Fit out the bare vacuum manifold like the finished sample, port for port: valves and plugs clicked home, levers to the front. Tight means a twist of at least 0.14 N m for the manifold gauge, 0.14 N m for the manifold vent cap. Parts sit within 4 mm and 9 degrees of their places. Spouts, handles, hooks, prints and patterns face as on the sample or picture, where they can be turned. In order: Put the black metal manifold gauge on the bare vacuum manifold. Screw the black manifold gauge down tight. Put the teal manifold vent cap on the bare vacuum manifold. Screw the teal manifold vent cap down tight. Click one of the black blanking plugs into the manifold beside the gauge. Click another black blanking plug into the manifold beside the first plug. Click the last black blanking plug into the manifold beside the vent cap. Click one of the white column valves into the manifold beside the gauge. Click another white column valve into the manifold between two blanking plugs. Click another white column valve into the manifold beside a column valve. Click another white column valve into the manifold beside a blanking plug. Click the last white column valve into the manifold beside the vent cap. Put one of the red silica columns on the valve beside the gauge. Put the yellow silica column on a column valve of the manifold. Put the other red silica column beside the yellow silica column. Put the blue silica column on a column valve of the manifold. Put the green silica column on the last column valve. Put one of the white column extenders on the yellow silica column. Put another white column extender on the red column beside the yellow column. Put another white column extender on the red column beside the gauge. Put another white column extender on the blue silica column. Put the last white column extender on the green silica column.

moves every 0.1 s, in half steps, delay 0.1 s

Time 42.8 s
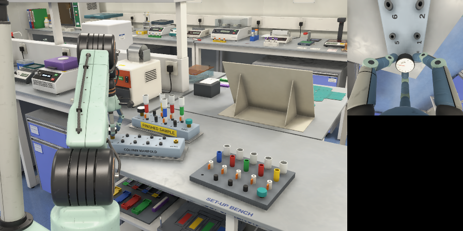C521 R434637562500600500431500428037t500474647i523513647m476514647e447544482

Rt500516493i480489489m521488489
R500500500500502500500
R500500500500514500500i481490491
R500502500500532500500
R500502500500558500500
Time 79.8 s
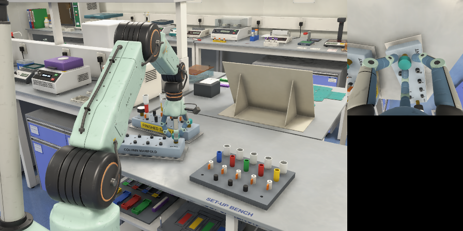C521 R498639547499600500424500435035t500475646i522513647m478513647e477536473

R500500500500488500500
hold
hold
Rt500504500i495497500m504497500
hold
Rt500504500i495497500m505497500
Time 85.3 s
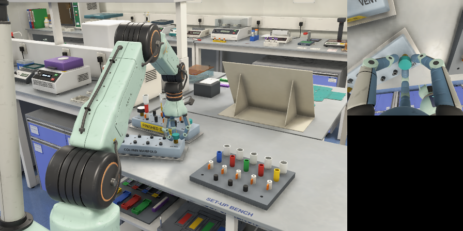C521 R498639547500600500538500408032t500475646i520512647m479512647e477536473

R500500500500392500500
R500500500500390500500m499500500
R500500500500390500500t500499501
R500500500500390500500
R500500500500388500500t500499500
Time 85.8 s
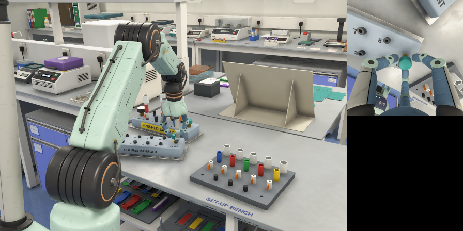C521 R498639547500600500599500484035t500474647i523513647m478513647e477536473

R500500500500390500500
R500500500500390500500
R500500500500392500500
R500500500500390500500
R500500500501392499500
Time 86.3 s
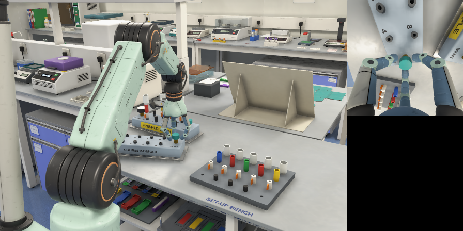C521 R498639547500600500564500577036t500474646i523513647m478513647e477536473

R500500500501390499500
R500500500500390500500
R500500500500392500500
R500500500500390500500
R500500500500390500500
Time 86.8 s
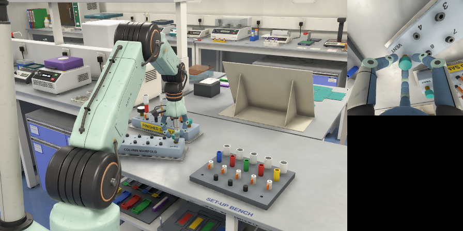C521 R498639547500600500468500595036t500474646i523513647m478513647e477536473

R500500500501390499500
R500500500501392499500
R500500500500390497500
R500500500499390499500
R500500500500390500500
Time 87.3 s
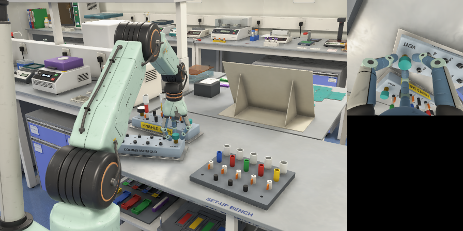C521 R498639547500600500402500520036t500474646i523513647m478513647e477536473

R500500500500392500500
R500500500501394499500
R500500500501412499500
R500500500500436500500
R500500500500464500500
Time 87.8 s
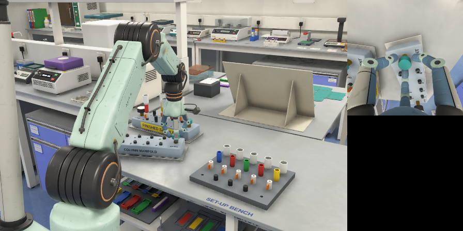C521 R498639547500600500424500435036t500474646i523513647m478513647e477536473

hold
hold
hold
Rt500504500i495497500m505498500
hold
Rt500504500i495497500m505497500
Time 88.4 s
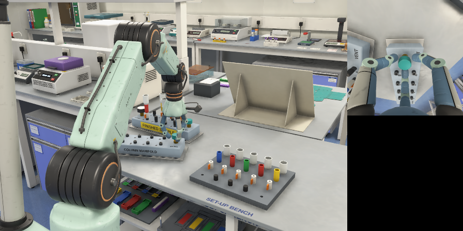C521 R498639547500600500431500428031t500476646i521512647m480512647e477536473

Rt500504500i495497500m505497500
Rt500501500i498499499m502499499
Rt500508497i488493494m511493494
Rt500516492i479488487m521488487
Rt500521489i473485482m526485482
R500500500500508500500
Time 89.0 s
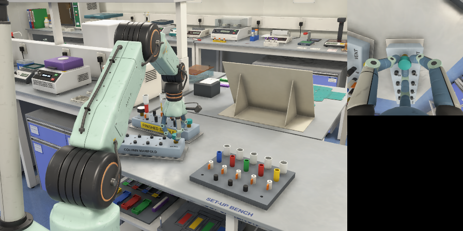C521 R498639547500600500431500428023t500479646i517509646m483510646e477536473

R500500500500522500500i475486483m525485483
R500502500500544500500m525485484
R500502500500570500500
R500500500499588501500
R500500500499600501500
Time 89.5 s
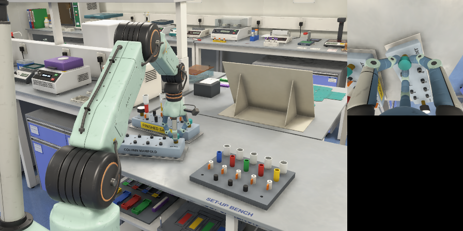C521 R498639547500600500405500470023t500480646i517509646m484510646e477536473

R500500500500606500500
R501500499500608500500
R501500499500608500500
R501500499499608501500
R501500499500606503500
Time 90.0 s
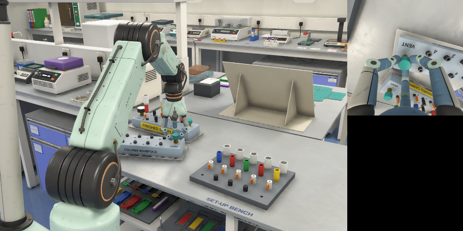C521 R498639547500600500424500565023t500480645i517510646m484510646e477536473

R501500499500606500500
R500500497500608500500
R499500499499608501500
R500500497499608501500
R500500497500608500500
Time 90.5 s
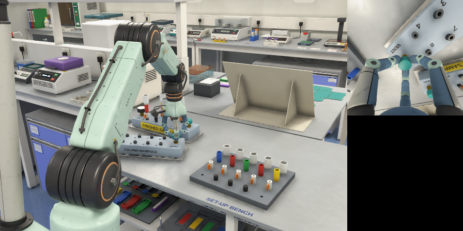C521 R498639547500600500513500599023t500480645i517510646m484511646e477537473

R499500499500608500500
R499500499500606503500
R499500499500606503500
R499500499500606500500
R499500499500606500500
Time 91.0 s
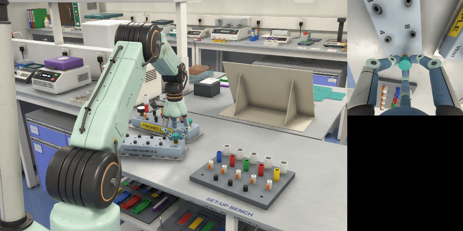C521 R499639547500600500591500541023t500480645i517510646m484511646e477537473

R499500499500606500500m524483484
R499500499499608501500
R499500499500606503500
R499500499501606501500
R499500499500608500500
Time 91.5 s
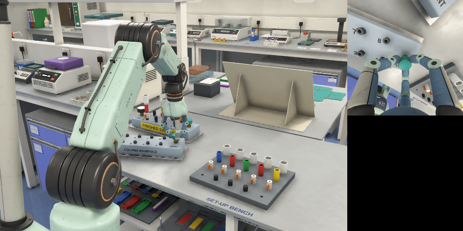C521 R499639547500600500584500446023t500480645i517509646m484510646e477537473

R497500500500608500500
R499500501500610500500
R500500500499596501500
R500498500500574500500
R500500500500548500500
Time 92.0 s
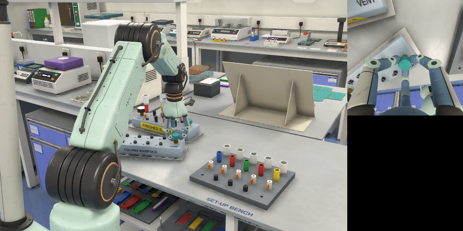C521 R498639547500600500509500400023t500480646i517509646m484510646e477537473

R500500500500522500500
hold
hold
R500498500t500514493i480490489m518487489
R500498500500496500500t500505498i493496497m507495497
R500498500500488500500t500499500i501500500m499501500
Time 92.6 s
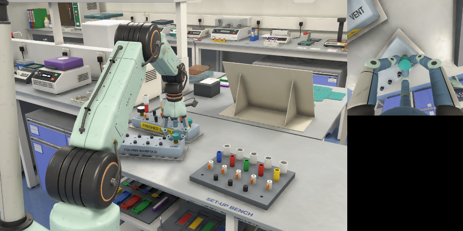C521 R498639547500600500500500400023t500479646i517509646m484510646e477537473

R499498501500480500500t500497500i503502500m498502500
R499500501500458500500m498502500
R500500500500434500500t500498500
R501500499500414500500t500501500
R500500500501398499500t500501500
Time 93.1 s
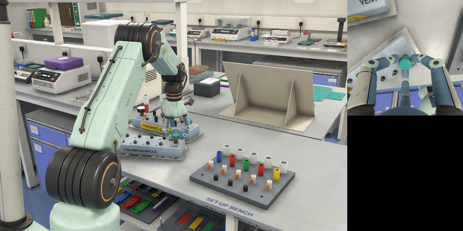C521 R498639547500600500539500408030t500476646i520511646m481512646e477537473

R500500500501392499500t500499500i502501500m498501500
R500500500500390500500m497501500
R500500500500392500500t500498501
R500500500500390500500i501501500
R500500500500390500500
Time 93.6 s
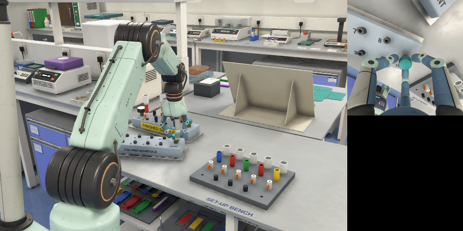C521 R498639547500600500599500484034t500475646i522512646m478513646e477536473

R500500500500390500500
R500500500500392500500
R500500500500390500500
R500500500500392500500
R500500500501390499500
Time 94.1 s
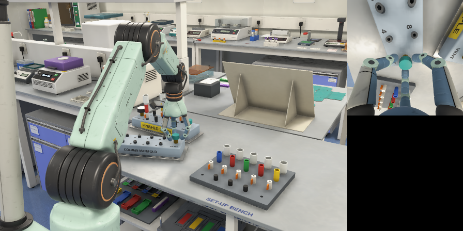C521 R498639547500600500565500576035t500475647i522513646m478513647e477537473

R500500500501388499500
R500500500500390500500
R500500500500392500500
R500500500500390500500
R500500500500390497500
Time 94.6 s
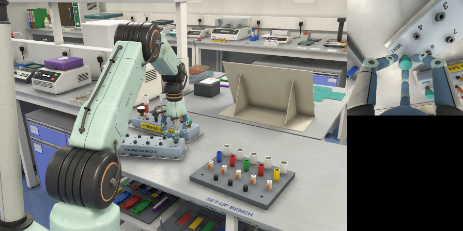C521 R498639547500600500467500594035t500475647i522513646m478513647e477536473

R500500500501392499500
R500500500500390500500
R500500500499392499500
R500500500501390499500
R500500500500392500500
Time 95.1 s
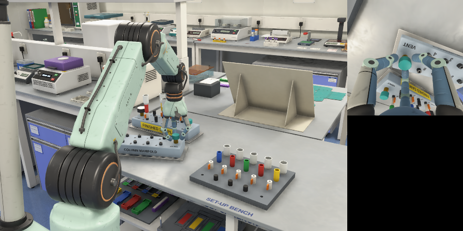C521 R498639547500600500402500521035t500475647i522513646m478513647e477536473

R500500500500392500500
R500502500501394499500
R500500500501410499500
R500500500500434500500
R500500500500466500500
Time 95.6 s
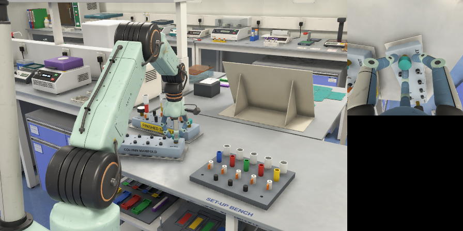C521 R498639547500600500424500435035t500475647i522513646m478513647e477536473

hold
hold
R500500500500500500500
hold
Rt500505500i496498500m504497500
hold
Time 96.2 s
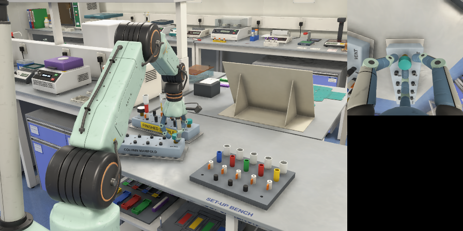C521 R498639547500600500431500428033t500476647i522513646m478513647e477536473

Rt500505500i496498500m504497500
Rt500501500i496498500m504498500
Rt500500499i496497500m501500500
Rt500506498i495497498m506497498
Rt500515494i486492492m516491492
Rt500518492i482490489m520489489
R500500500500502500500
R500500500500516500500m518489489
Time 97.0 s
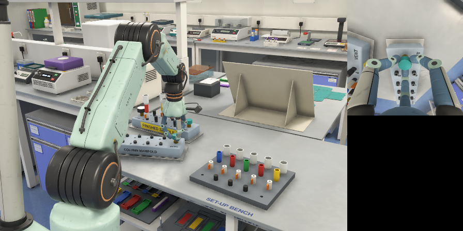C521 R498639547500600500431500428024t500480646i517510646m483510646e477536473

R499502499500534500500
R499502499500558500500t500515493
R500502500499578501500t500516492i482489489m519488488
R500502500499594501500t500519491i479488487m521487487
R500502500500604500500t500521490i477486485m523485485
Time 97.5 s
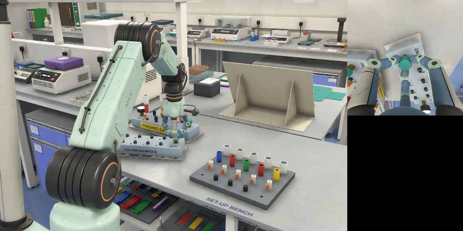C521 R498639547500600500405500470023t500480646i517510646m483510646e477537473

R499500499500608500500t500521489i476486484m524484483
R499500499499608501500
R500500500499606501500
R499500499500608500500
R499500499501606501500
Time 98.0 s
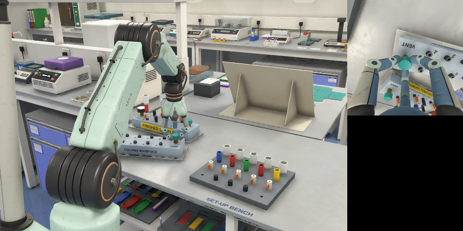C521 R498640547500600500424500565023t500480646i517510646m483510646e476536473

R499500499500606503500
R500500500499608501500
R500500500500606500500
R499500499500606500500
R499500499501608501500
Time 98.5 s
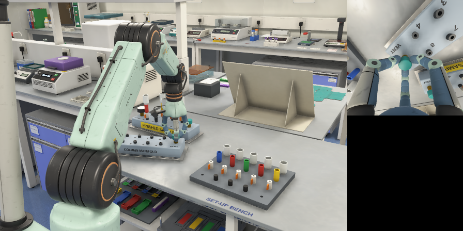C521 R498640547501600500514500599023t500481646i517510646m483510646e476537473

R500500500501606501500
R499500499499608501500
R499500499499606501500
R500500500500606500500
R500500500500606500500
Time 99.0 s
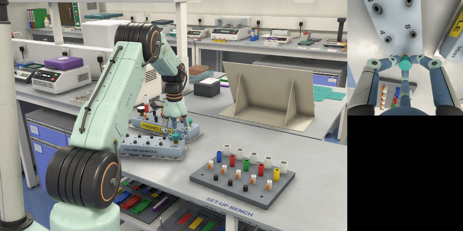C521 R498640547500600499595500532023t500481646i517510646m483510646e477537474

R499500499501608501500
R499500499501606501500
R500500500500604500500
R500500500500598500500
R500500500500588500500
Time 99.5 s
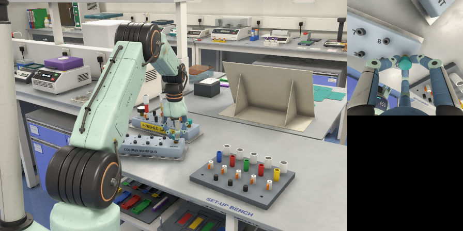C521 R498640547500600500584500446023t500481646i518509646m484511646e477537473

R500498500500576500500
R500498500500562500500i473489484m520481485
R501498501500548500500i471491483m518479485
R503498500499536501500
R503498500499520501500i470493483m517477485
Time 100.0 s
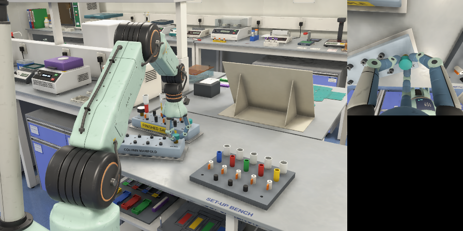C521 R498640547500600500540500408023t500481646i520506646m487513645e477537473

R503498500500508500500
Ri469496483m515475485
hold
Rt500516493i476493488m515482489
Rt500505498i491499497m505494497
Rt500499500i501501500m499500500
Rt500497500i503502500m497501500
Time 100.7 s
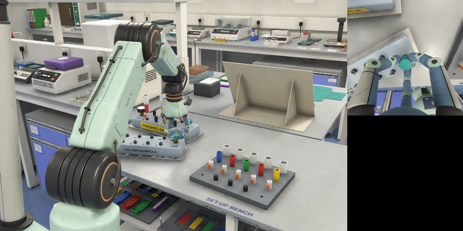C521 R498640547500600500535500406026t500479647i521505646m487515646e477537473

R500500500t500496500i504503500m496502500
Rt500495499i504506500m492500500
Rt500495500i501506501m492499501
Rt500497500i500505501
R500498500m497499501
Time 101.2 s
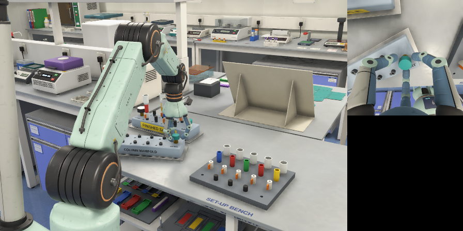C521 R498640547500600500534500406038t500472646i524512646m478515646e477537473

R500492500
R500484500m499499500
R500478500i500501500
R500474500
R500478500
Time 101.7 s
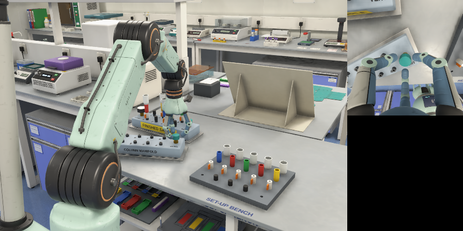C521 R498635547500600500534500406039t500472646i524514647m476514647e476535472

R500484500
R500490500
hold
hold
hold
R503490495t500509500i495498500m504498500
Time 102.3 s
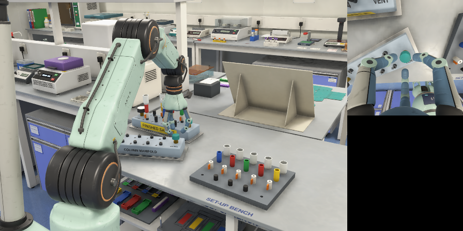C521 R498633547500600500534500406039t500472646i524514647m476514647e476534471

R508478488
R525474467t500505500i495497500m504498500
R540478446t500503500i495497500m504497500
R554488428m504497500
R562498416t500503499i496498498m504498498
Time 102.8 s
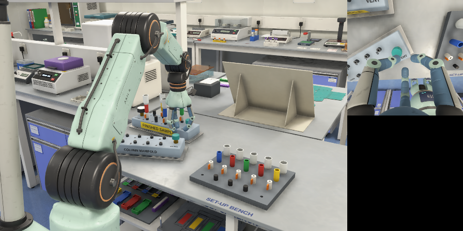C521 R505627538500600500534500406025t500481646i518511647m481511647e478526463

R566508412t500510496i488493494m512493494
R565512413499498499500t500504499i495497498m505497498
R566514412t500508496i488493494m511494494
R566516412t500494502i506503503m495503503
R565518410t500494503m494504504
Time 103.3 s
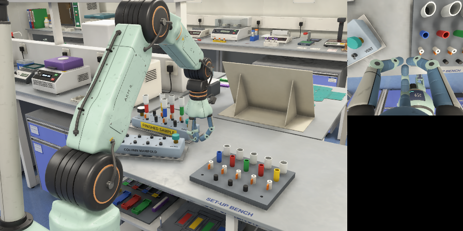C521 R522630515500600500535500406003t500489643i507504642m492504642e484520451

R565516413
R563518415
R563518415t500499500
R563520415499498499500
R562522419
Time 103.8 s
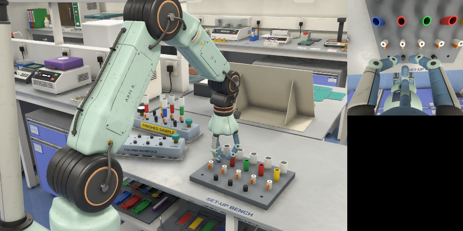C521 R539635490500600500535500406020t500482647i515509646m485509647e491518443

R555526427
R545528439
R528526462
R514522480
R505512493
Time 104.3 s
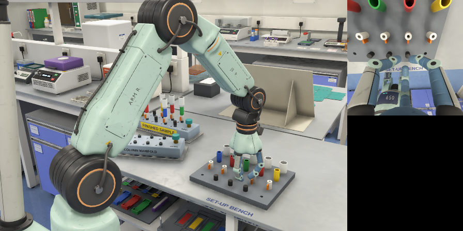C521 R551642475500600500536500407020t500482647i516509646m485509647e498520440

R501506499
hold
hold
hold
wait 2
R499510501
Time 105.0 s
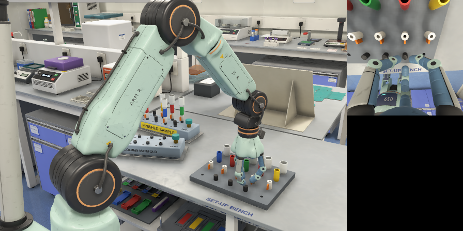C521 R551643474500600500536500407020t500482647i516509646m485509647e498521440

R500520503
R501526501
R500526500
R500520500
R500514500
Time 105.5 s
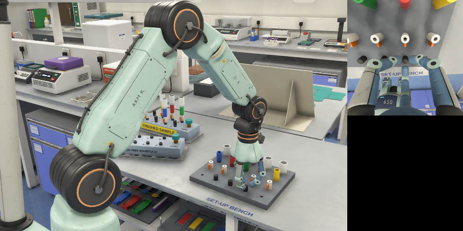C521 R551649474500600500536500407020t500482647i516509646m485509647e501523442

R500508500
hold
hold
Rt500505500i497498500m504497500
hold
Rt500505500i496498500m504497500
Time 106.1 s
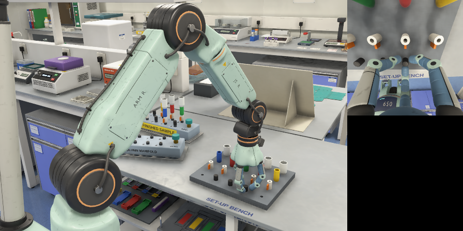C521 R551650474500600500536500407016t500484647i515508646m486508647e502524442

Rt500505500i496498500m505497500
Rt500502499i498499499m503499498
Rt500505497i493496496m508496495
Rt500509495i488493493m512493492
Rt500510494i487493492m513492492
